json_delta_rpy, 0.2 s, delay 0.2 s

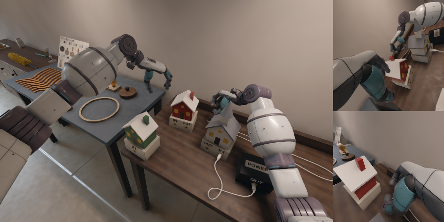R 795 -313 138, 4 51 -86, 100 -9 0, 18, tips 24 32 133, 25 85 135, 9 55 93. L 821 -20 278, 5 -9 -99, -27 96 -10, 62, tips 21 -16 153, 30 -99 154, 6 -99 154. Base. Camera 135 -7 702, 76 -6 -64, -8 -100 0

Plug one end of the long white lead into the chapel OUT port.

{"right": {"position": {"x": 5.7, "y": -10.4, "z": -34.3}, "rotation": {"roll": 1.0, "pitch": 0.0, "yaw": 2.5}}}
